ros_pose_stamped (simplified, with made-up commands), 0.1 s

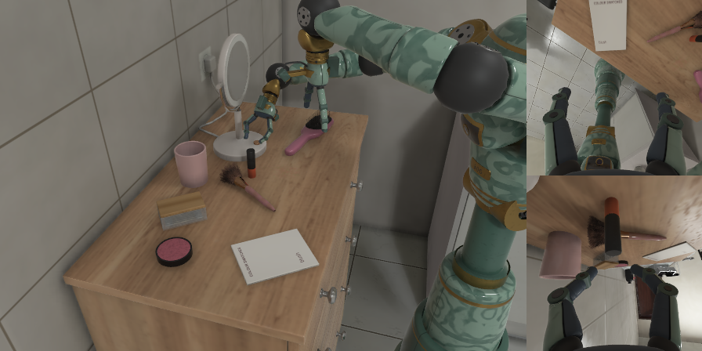R 467 -340 105, 51 51 -69, -71 71 0, 33, tips 0 -23 96, 0 22 97. L 411 -47 297, 0 0 -100, 0 -100 0, 83, tips 0 50 96, 0 -49 97. Camera 649 629 641, -17 -82 -55, -97 22 -3
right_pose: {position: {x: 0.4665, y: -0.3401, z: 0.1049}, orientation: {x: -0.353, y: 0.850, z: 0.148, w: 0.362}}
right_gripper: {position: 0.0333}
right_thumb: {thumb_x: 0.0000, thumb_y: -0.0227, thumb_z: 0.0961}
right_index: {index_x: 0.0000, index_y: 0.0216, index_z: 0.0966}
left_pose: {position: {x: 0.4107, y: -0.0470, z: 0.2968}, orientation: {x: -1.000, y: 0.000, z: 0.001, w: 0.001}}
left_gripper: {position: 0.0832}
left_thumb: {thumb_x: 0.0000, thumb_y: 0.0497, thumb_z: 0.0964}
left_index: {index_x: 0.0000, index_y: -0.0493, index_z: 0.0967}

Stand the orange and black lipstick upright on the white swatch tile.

right_pose: {position: {x: 0.4724, y: -0.3355, z: 0.0845}, orientation: {x: -0.352, y: 0.850, z: 0.153, w: 0.360}}
right_gripper: {position: 0.0242}
right_thumb: {thumb_x: 0.0000, thumb_y: -0.0157, thumb_z: 0.0952}
right_index: {index_x: 0.0000, index_y: 0.0126, index_z: 0.0946}
left_pose: {position: {x: 0.4110, y: -0.0470, z: 0.2968}, orientation: {x: -1.000, y: 0.000, z: 0.001, w: 0.001}}
